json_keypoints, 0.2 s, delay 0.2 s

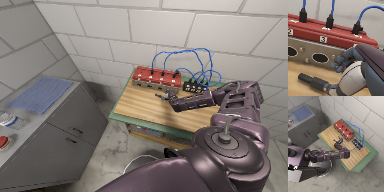R 460 -369 70, 55 15 -82, 59 -77 26, 31, tips 13 18 104, 20 61 106, 5 61 105, -8 33 56, -18 32 50. Base. Head -25 52. Camera 118 -36 644, 55 -26 -79, -43 -90 0
{"arm": {"points": [393.6, -386.7, 168.0, 444.9, -349.2, 63.1, 474.8, -388.0, 76.1], "thumb": [12.6, 17.5, 104.4], "index": [19.7, 61.1, 105.5], "middle": [5.2, 60.5, 105.0], "ring": [-8.3, 33.5, 55.7], "little": [-18.3, 32.3, 49.8]}, "base": [0.0, 0.0, 0.000], "head": [-0.443, 0.913]}

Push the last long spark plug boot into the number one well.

{"arm": {"points": [406.9, -379.7, 149.5, 458.1, -342.1, 44.6, 488.3, -381.2, 57.8], "thumb": [12.8, 17.6, 104.4], "index": [19.6, 61.5, 105.5], "middle": [5.2, 61.3, 105.0], "ring": [-8.4, 33.4, 55.8], "little": [-17.9, 32.4, 49.2]}, "base": [-0.1, -0.1, 0.000]}
